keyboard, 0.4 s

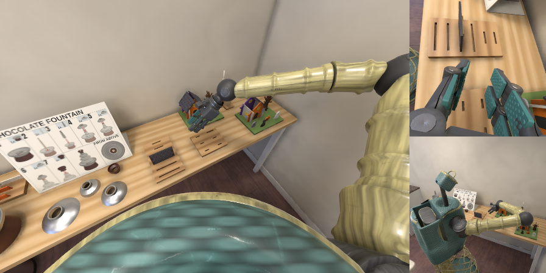R -52 523 490, -62 78 -9, -17 -2 99, 36. Base. Head -1 51. Camera 696, 0 78 63, 100 0 0

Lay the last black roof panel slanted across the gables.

> a52 f8 s36 k4 q13 j9
